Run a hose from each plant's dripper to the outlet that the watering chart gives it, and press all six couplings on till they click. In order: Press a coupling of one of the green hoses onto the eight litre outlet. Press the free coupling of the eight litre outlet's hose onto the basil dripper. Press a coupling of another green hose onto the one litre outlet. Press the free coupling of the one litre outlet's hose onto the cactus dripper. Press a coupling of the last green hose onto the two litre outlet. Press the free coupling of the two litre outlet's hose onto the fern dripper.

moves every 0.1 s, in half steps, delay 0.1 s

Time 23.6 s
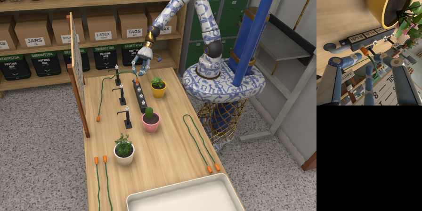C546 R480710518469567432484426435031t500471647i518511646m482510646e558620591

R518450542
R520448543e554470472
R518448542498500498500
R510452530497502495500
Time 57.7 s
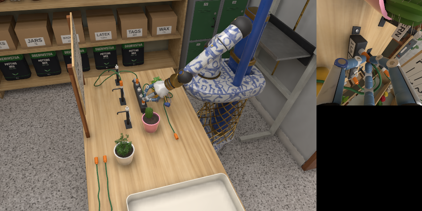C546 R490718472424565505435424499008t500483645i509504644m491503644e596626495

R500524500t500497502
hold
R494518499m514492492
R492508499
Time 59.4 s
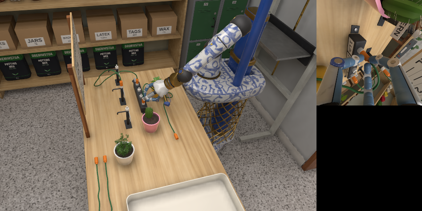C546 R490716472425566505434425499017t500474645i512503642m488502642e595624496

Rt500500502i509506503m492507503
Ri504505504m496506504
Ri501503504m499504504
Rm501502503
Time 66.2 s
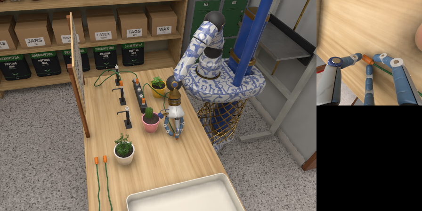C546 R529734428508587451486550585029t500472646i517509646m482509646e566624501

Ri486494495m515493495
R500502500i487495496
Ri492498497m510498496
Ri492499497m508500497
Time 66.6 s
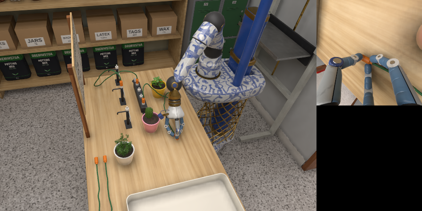C546 R530735428508587451486550586019t500474646i512503645m487503645e566624501

hold
hold
hold
hold
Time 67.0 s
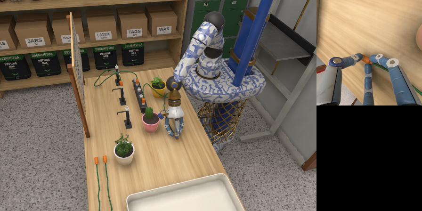C546 R530735428508587451486550585018t500474646i512503645m487504645e566624501

hold
R500492500
R500484500
R500476500
R500470500
R502468500
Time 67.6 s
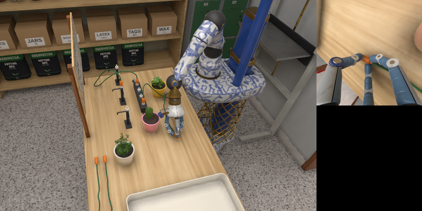C546 R530732428508587451486550585018t500474646i512503645m487504645e567623502

R500470502
R500480500
R500492500
hold
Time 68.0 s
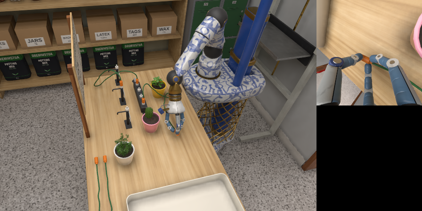C546 R530727428508587451486550585018t500474646i512503645m487504645e569621504

hold
Ri482495491m516495493
Rm516496493
hold
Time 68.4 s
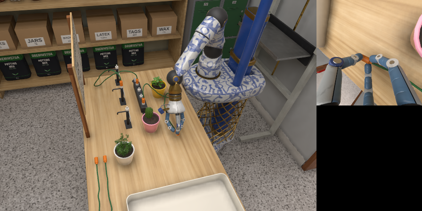C546 R530726428508587451486550585017t500474646i511502645m487503645e569620504

Rm517497492
Ri484498492
hold
hold
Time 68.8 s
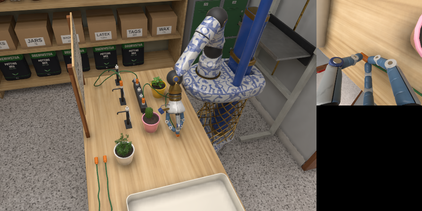C546 R530726428508587451486550585013t500474646i507500643m490502644e569620504

hold
hold
R500512500
R500524500e499510485
R500528500
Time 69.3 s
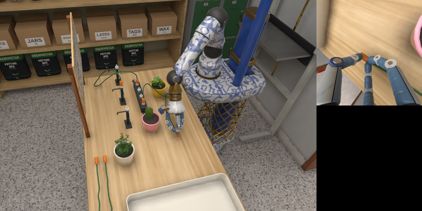C546 R530727428508587451486550585013t500474646i507500643m491502644e569621504

R502526500
R500522502
R500518500
hold
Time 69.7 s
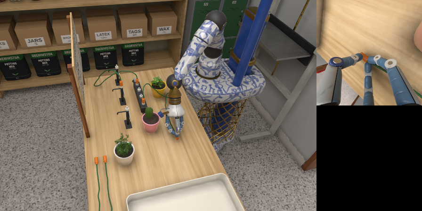C546 R530733428508587451486550585013t500474646i507500643m491502644e568623501

hold
hold
Rt500498500i508505499m492505499
hold
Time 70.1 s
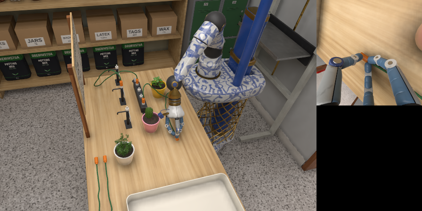C546 R530734428508587451486550585013t500474646i507500643m491502644e567624501

Ri508505499m492505499
Ri511507502m489506501
Ri507506503m495504502
Ri504504504m499503503
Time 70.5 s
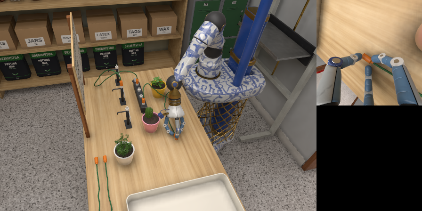C546 R530734428508587451486550585029t500472646i517507643m481508643e567624501

Ri500502503
hold
hold
hold
R498504502500502500500
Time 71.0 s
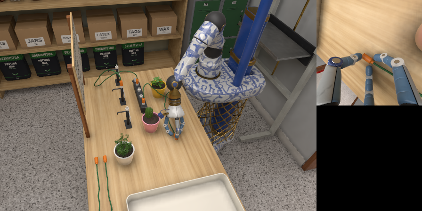C546 R530734428508587451486550585031t500472646i519510646m481510646e567624501

R497508504500504500500
Ri500501501m501500501
Ri500504501m501502501
Ri500507502m502505503
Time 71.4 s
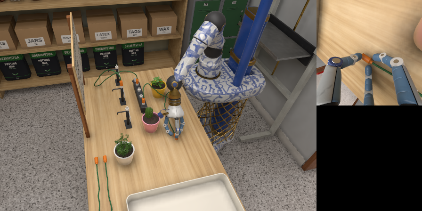C546 R529734429507587450488550586029t500472646i518508646m482508646e567624501

Ri500510502m502507503
Ri500512502m501509503
Ri501512502m500511502
Rt500502500i491501501m509502501
Ri486494495m518494492
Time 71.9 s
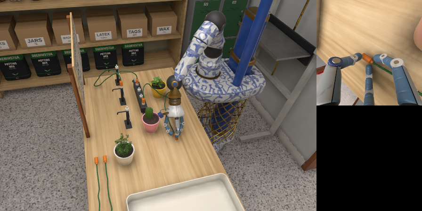C546 R530734428507586450488550586030t500472646i517511646m483510648e567623501

Ri486494495
Ri494497498m508496495
Ri497503500m508499496
Rm509499496
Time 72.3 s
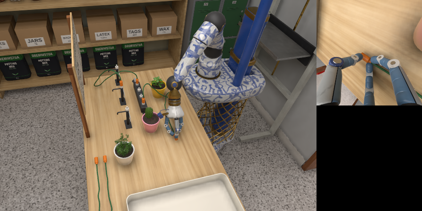C546 R529735429507587451488550586016t500474646i510506645m491505645e567624500

Ri498504501m510498496
Ri499504501m510497495
Rm510496495
Ri499504501
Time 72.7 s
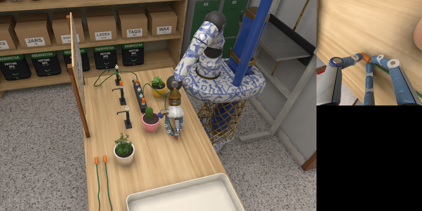C546 R530735429507587451488550586016t500474646i511507646m492505645e567624501

Ri500504501m509496495
Ri501504502
Rm508496496
Ri502505502
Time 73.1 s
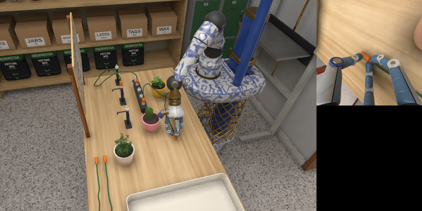C546 R530735429507587451488550586016t500474646i512507646m493503644e567624501

R498500500m506497497
R498492500i503504502
R498484500i503504502m504499498
R500474500i499499500m505500498
